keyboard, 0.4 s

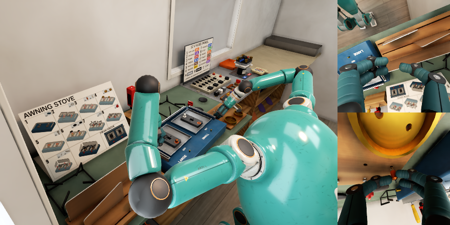R 313 719 1075, -56 83 -1, -27 -20 -94, 9, tips 0 -12 129, 12 12 131, -12 18 134. L -47 528 572, 0 100 0, -90 0 -43, 20, tips 0 19 129, 12 -18 131, -12 -18 131. Base. Camera 752, 3 55 83, 100 -5 0

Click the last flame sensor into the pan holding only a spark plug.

R> d1 f6 x2
